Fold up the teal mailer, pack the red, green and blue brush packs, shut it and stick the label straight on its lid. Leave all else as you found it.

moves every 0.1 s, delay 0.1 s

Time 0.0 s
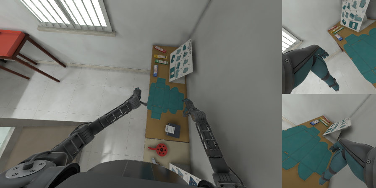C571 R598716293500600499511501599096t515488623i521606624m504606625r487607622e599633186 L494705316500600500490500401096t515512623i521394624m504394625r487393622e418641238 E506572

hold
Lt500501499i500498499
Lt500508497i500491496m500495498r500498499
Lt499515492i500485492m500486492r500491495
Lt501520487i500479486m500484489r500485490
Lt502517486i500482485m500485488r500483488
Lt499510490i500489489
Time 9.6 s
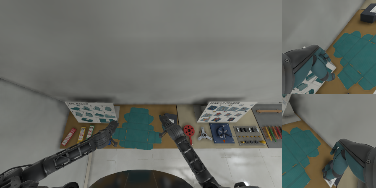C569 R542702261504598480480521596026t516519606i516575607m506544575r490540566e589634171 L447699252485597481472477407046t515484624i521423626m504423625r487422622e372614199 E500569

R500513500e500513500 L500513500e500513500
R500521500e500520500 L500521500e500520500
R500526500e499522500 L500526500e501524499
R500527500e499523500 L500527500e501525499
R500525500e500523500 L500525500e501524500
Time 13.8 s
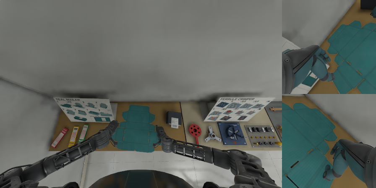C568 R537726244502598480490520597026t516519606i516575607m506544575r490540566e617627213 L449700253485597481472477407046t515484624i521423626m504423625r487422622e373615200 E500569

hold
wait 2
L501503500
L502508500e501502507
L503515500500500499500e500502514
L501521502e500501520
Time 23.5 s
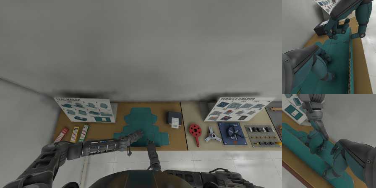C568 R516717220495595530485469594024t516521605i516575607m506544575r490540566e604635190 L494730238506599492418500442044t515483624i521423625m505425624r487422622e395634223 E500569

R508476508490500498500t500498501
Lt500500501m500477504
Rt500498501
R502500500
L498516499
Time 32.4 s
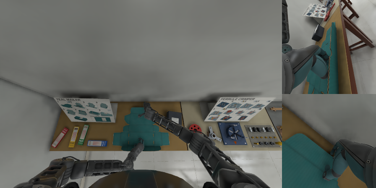C568 R512732298501599488492512599026t516518607i516575608m506544574r490540566e581641232 L493730225483590539413505451029t516475624i521431626m504430625r488430622e403640205 E500569

Lt510503501
L499514502t510503501i504478501
Lt510504501
hold
R502499500t499494506i499508508
R502498499502500500500t499490512i499510513 Lt509504501
R502497497504500500500t499489512 Li504477500
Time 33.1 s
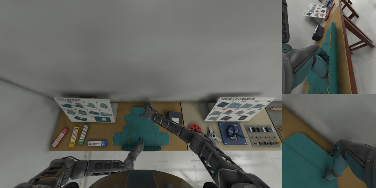C568 R512732299501599489492511599035t516513613i515583616m506544574r490540566e582641232 L493730225483591539413505451029t516475624i521431625m504430625r488430622e403640205 E500569

R503497496505500501500t499493508i500505506 Lt509505501
R504498496505500500500t498497503 Li503479500
R503497497505500500500t499499501 Lt509504501
R501497497505500500500t501500500 Li502492501
R501497496505500501500t501500500 L497514502i502494501
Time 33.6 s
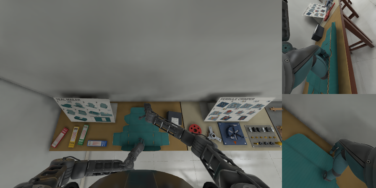C568 R512730297500600498492502600045t514506621i515588622m506544574r490540566e584642228 L493730225483591539413505451037t514476624i522419625m504430625r488430622e403640205 E500569

R502497497505500501500 L497515502i502496501
R502497497505500500500i500500499 Li502498501
R502498498502500500500 Lt510502501i502499501
R501501498494500499500 Lt510501501i502501501
R501503499490500499500 Lt510500501i502502501
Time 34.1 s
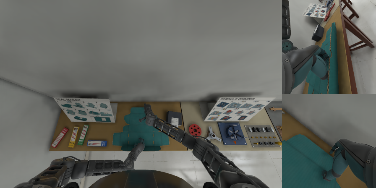C568 R513730296500600501492499600044t515507621i515588621m506544574r490540566e585642226 L494730225483591539413505451038t513479624i521422626m504430625r488430622e403640205 E500569

R500502497e500498508 Lt510499501i502503501
R501501491 Lt510498501i502504501
R501499489501500500500 Lt510497500i502506500
R500499488504500500500 Lt511496500i502507500
R500499487508500501500i500496501 Lt511495500i502507500
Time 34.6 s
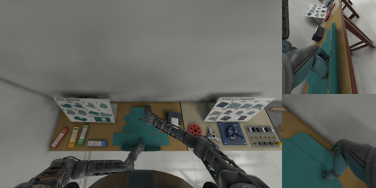C568 R513729293501600497492503600047t515507621i515593621m506544574r490540566e586642226 L494730226484591539413506451038t513480625i521424627m504430625r488430622e403640205 E500569

R500499485512500501500i500493501 Lt511493500i502508499
R501499484515500501500i501490501 Lt510492499i502509499
R500498485517500501500 Lt510491499i502510498
R500498484518500502500t499499500i501489500 Lt510490499i502511498
R500499481518500502500t500499500i501487500e502502481 Lt510489499i501512498
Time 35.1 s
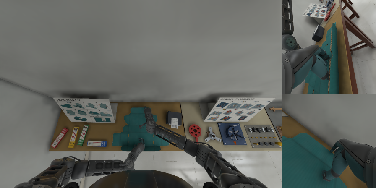C568 R513727289499597523492477597048t515507621i515595621m506544574r490540566e587644215 L495730226483591539413505450038t514481625i522425626m504430625r488430622e403640205 E500569

R500499478517499502500i501485500 Lt510488498i501514497
R500500482512499501500i501482500 Lt510487498i501515497
R500501499502500500500i500496500 Lt510486498
R499501519493500499500i500505500 Lt511486498i500515497
R499502525486500499500i499507500 Lt511485497i500516497
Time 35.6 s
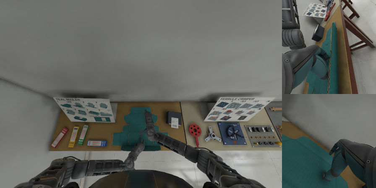C568 R513727288498595532492468594043t515506621i515584621m506544574r490540566e587644213 L494730226483591539413505450034t514479625i521430625m504430625r488430622e403640205 E500569

R500502523486500499500t500505496i500497490 Lt511485497i500515497
R500501522t501513486i501490486 Lt511485497
R500501519496500500500t501512491i501494496 Lt511486497
R499502512495500500500t500509496i500494501m500500498r500500498
R500504507492500499500t500500496i500498497m501500500r500499500 L493516500t510488498i500510498
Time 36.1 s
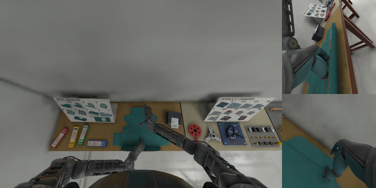C568 R513728296498598518492482598026t516519611i516576614m506544573r490540565e585644220 L495730226484591539413506451026t515472623i521433624m504430625r488430622e403640205 E500569

R500504504490500499500i500500494m500500501r500500501 Li500509499
R500504503490500499500m500500501r500500501 L492516500t510492499
R500504503490500499500t500500499i500501499 Lt510493499
R499505503490500499500 Lt510494499i501508499
R499505503490500499500t500501500 Li501507499
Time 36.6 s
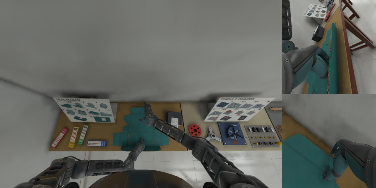C568 R513731297500600503492497600027t516518607i516576608m506544574r490540566e583643226 L495730226484591539413506451025t515472624i521433625m504430625r488430622e403640205 E500569

R499504503490500499500i500499500 Lt510495500
R500504503490500499500 Lt510496500i501506500
R500504503491500500500 Li501505500
R500502502495500500500 Lt509497500
Lt509498500i502504500
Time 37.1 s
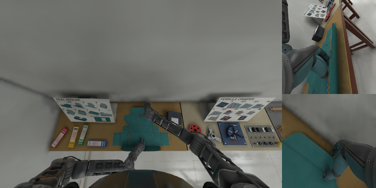C568 R513732299501599488492512599026t516518607i516575608m506544574r490540566e581642231 L495730226484591539413506451025t515472624i521434625m504430625r488430622e403640205 E500569

Li502503500
Lt509499500i502502500
Lt509500500
Li501501500
R499501499 Lt509501501i501500500
R498501498
Lt509502501i502499500
R499500499 Lt508503501
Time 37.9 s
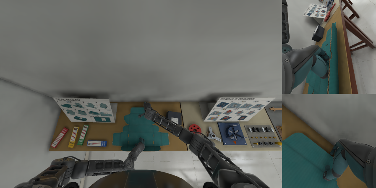C568 R512732298501599488492512599026t516518607i516575608m506544574r490540566e581642231 L495730226483591539413505450025t515472624i521432625m504430625r488430622e403640205 E500569

Lt508505501i502499501
hold
Lt508506502
R500502499 Lt508506502i502498501
R500505499 Lt508507502i502497501
R500507497 Lt508508502i502497501
R500504494e501500500 Lt508509502i502496502
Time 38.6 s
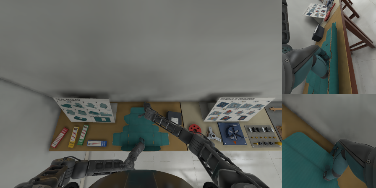C568 R512734298501599488492512599026t516518607i516575608m506544574r490540566e580642231 L495730226483591539413505450025t515472624i521433625m504430625r488430622e403640205 E500569

R500500491
R500497491 Lt507510502i502495502
R500495491 Lt507511502
R500493493 Li502493502
R500495494 Lt507512502
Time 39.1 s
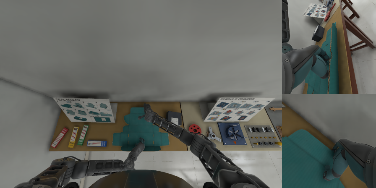C568 R512732295501599489492511599027t516518607i516577608m506544574r490540566e583642229 L495730226484591539413506450026t515473624i521434625m504430625r488430622e403640205 E500569

R500498495 Li502492502
Ri500497499m500499500 Lt507513502i502491502
Li502490502
Ri501496498 Lt507514502
R500502497501500500500m500499499 Lt507515502i502489502
R500503498507500500500i501495498 Li502488502
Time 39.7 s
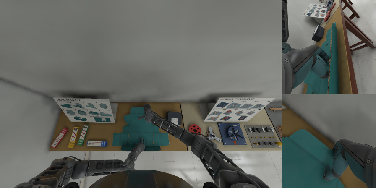C568 R512731294501599489492511599027t516518607i516577608m506543575r490540566e583642229 L495730226484591539413506450026t515473624i521434625m504430625r488430622e403640205 E500569

R500504499513500501500 Lt506516502
R500504498517500502500m500500499 Li502487502
R500504498519500502500 Lt506517502
R500502497518500502500 Lt506518502i502486502
R500501496516500502500i500497498e499503487 Li502485502
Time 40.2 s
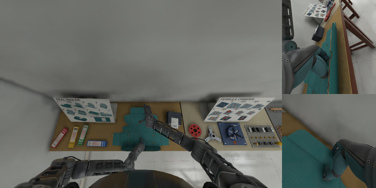C568 R512732295499598518492482598026t516518607i516575608m506543574r490540566e582644221 L495730226484591539413506450026t514473624i521433625m504430625r488430622e403640205 E500569

R500499496514500502500 Lt506519501
R500499496513500501500t501501500m500501501 Lt506520501i503484501
R500499495512500501500 Lt506520502
R499499495511500501500 Lt506520502i503483502
R500498494508500501500
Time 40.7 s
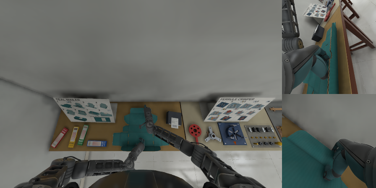C568 R512731295498594535492465593025t516519606i516575608m506544574r490540566e582645217 L495730226483591539413505450027t514473623i521432624m504430625r488430622e403640205 E500569

R500498492 Lt506521502i503484502
R500496490498500500500t502499500 Lt506522502
R500496488493500500500 Li503483503
R500497489493500500500
Rt499499500m501499499 Lt506523502
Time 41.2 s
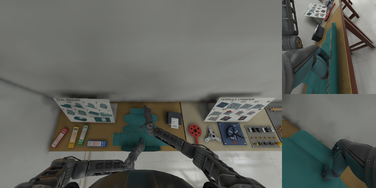C568 R512728293498595531492469595028t517519606i516578608m506545575r490540566e584645215 L495730226484591539413506451029t514476624i521433625m504430625r488430622e403640204 E500569

Ri501493497m501498499 Li503482503
Rt499500500 Lt506521502i503481503
Ri502492497 Lt506520502
R500501492496500500500i501491496 Lt507518502i503480502
R500498489490500499500m500499498 Lt507516501
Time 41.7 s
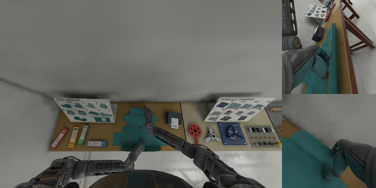C568 R512727292498596528492472596027t516519606i516578608m507544575r490540566e585645215 L495730225484591539413506451033t513479625i521432626m504430625r488430622e403640204 E500569

R499495486485500499500i501490496 Lt507514501i503479501
R499494484483500499500
R499494482482500499500m499499499 Lt507513501
R499494482482499499500i502489495m499500500e508496509 Lt508513501
R499496480483499499500i502488495 Lt508512501
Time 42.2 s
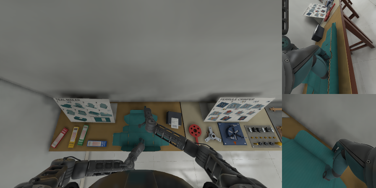C568 R512724286500600501492499600026t516519606i516577607m506542572r490540566e588643217 L495730225483591539413505450034t513479625i521430625m504430625r488430622e403640204 E500569

R499498478485499499500 Lt508512501
R498502476489500500500i502490496 Lt508511501
R499506477m500501502 Lt508511501
R499506485t501504500i500500502 Lt508510501
R500501501499499500500i499503503 Lt508510501
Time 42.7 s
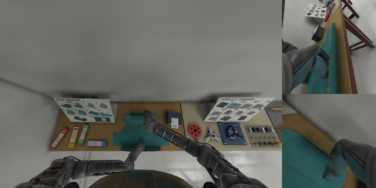C568 R512724277501599489493511599023t516519606i517571605m506543574r490540566e589643216 L494730225483591539413505451033t513478625i521429625m504430625r488430622e403640205 E500569

R500497513t500504500i499504503 Lt508509501i504483502
R500497516499500500500t500504500 Li504484502
R500500512499501500500t500504500
R500502508499502500500 Lt509508501i504484501
R500502506499502500500 Li504485501
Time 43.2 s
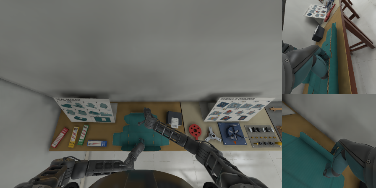C568 R512724283500599487493513599019t517526606i516576608m506543574r490540566e587643220 L494730225484591539413506451033t513478625i521429626m504430625r488430622e403640205 E500569

R501502506499502499500 Lt509507500
R501503506499502499500
R500503506499502500500t500497499i500498499 Lt509507501i504486502
R500503506498502500500t500501499i501494498m500500498r500500498 Lt509506501i504486502
R500503506498502500500t501506498i502490497m500500497r500500497 Lt509505501i503487502
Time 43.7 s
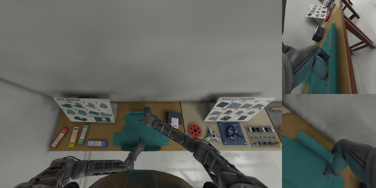C568 R511725287501599485497515599018t517526606i517573607m506543572r490540565e585643222 L494730226485591539413507451034t513478624i521429625m504430625r488430622e403640205 E500569

R500503505t501509497i502489496m500500497r500500497 Lt509504501
R500503504499502500500m500500497r500500497
R500503505t500506498i501491497m500500497r500500497 Lt509503501
R499503505499502500500t500505499m500500497r500500497 Lt510502501i503488502
R500503504t501505499i501494499m501500497r500500497
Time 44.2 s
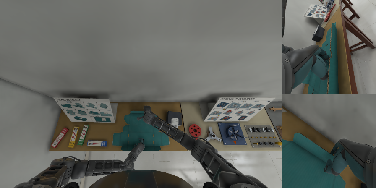C568 R511726289500599483500517599002t518536603i518563604m506543567r490540561e583644224 L494730225485591539413507451033t513478624i521429626m504430625r488430622e403640205 E500569

R500502502t501505499i501494499m501500497r500501497 Lt510501501
Rt501505500i501494500m500501498r500501497 Li503489502
Rt500504500i500494500 Lt510501501
Rt500504499i500494499m500501499r500501498 Li503490502
R501500499t500505498i501494498m500501499 Lt510500501
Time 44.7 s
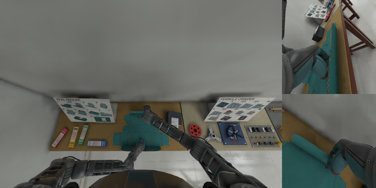C568 R511726290500599483500517599000t518542603i519557605m506544564r490542557e582644224 L494730225485591539413507451033t513477624i521429626m504430625r488430622e403640205 E500569

Rt500506498i501493498m500501499r500501499e502499503 Li503490501
Rt500507497r500501499 Li503491501
Rt501507497i502492497 L494516502t511500500
Rt501508496i502491496 Lt511500500
Lt511499500i503493501
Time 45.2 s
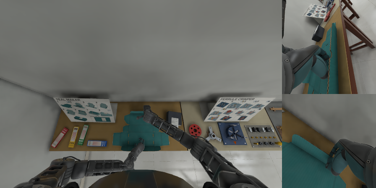C568 R511726290500599483500517599000t519542604i520557606m506545563r490543555e583643225 L494730225484591539413506451033t513477625i521428626m504430625r488430622e403640205 E500569

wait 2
R501493495502500500500 Lt511498500i502494501
R502485492504500500500 Li502495502
R502478488508500500500
R502476488510500500500 Li502496502
R502473485513500500500 Lt511497500
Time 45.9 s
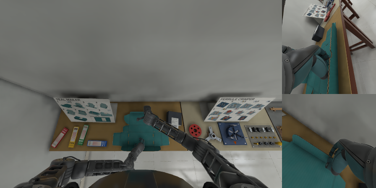C568 R511719288500600491501509600000t519542604i520557606m506545563r490543555e587643220 L494730225484591539413506451033t514477624i521429626m504430625r488430622e403640205 E500569

R502472484514500500500 Li502496501
R502470479516500499500e516497479 Lt511496500
R502467474518500499500e517496477
R502466467519500500500e517495473 Lt511496500i501497501
R502466462519500500500e515494470
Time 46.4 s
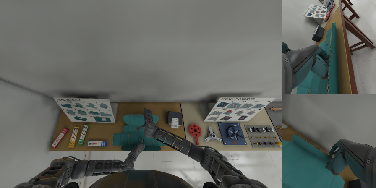C568 R511704280500598518500482598000t519542605i520557606m506545563r490543555e595642209 L494730225484591539413506451033t514477625i521428626m504430625r488430622e403640205 E500569

R502469456519500500500e513494470 Lt511496500i501498501
R502473452519500500500e511494471 Lt511495500
R502479448519500500500e508494472 Li501499501
R502484447518500500500e505494474
R502491445517500500500e501495475 Lt512495499i501500501
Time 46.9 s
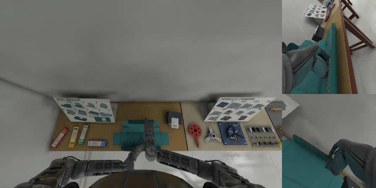C568 R511690259500588548501452588000t519542605i520557607m506545563r490543555e599638195 L494730225484591539413506451032t513477625i521428626m504430625r488430622e403640205 E500569

R502497444516500500500e497497477
R502504444516500499500e492500479 Lt512494499
R502509446515500499500e488502481 Li501501500
R502513452514500500500t501510493e484503484 Lt512493499
R502515458512500500500e482504487
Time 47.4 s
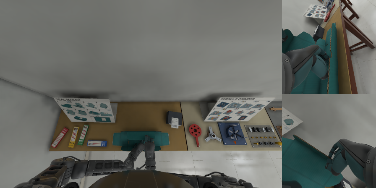C568 R511689231500570572501428570000t519540606i520557606m506545563r490543555e595638185 L494730225484591539413506451033t513477624i521428626m504430625r488430622e403640205 E500569

R502516467510500500500 Lt512493499i502502501
R502515474507500499500
R502510486504500499500 Li501503501
Li501503500
Lt512492499
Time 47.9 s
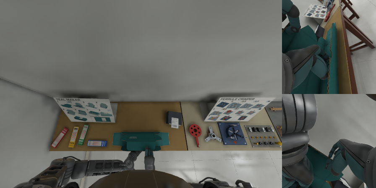C568 R511694221500561579501421561000t519540606i520557606m506545563r490543555e589640182 L494730225484591539413506451032t514477624i521429626m504430625r488430622e403640205 E500569

R502500503498500500500 Li501503500
R502494514494500500500 Li501504500
R502488529489500499500
R502484544484500499500t501512492i500491497
R502485552482500499500 Lt512492499i501505500
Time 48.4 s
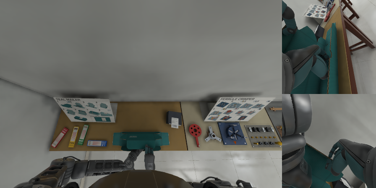C568 R511690230500571571501429571000t519540606i520557606m506545563r490543555e595638184 L494730225484591539413506451032t514476624i521429626m504430625r488430622e403640205 E500569

R502489556482500500500
R502495556482500500500 Li501506500
R502501556483500500500e506502524 Lt512491498
R502506554484500500500e502504526 Li501506499
R502510549486500500500
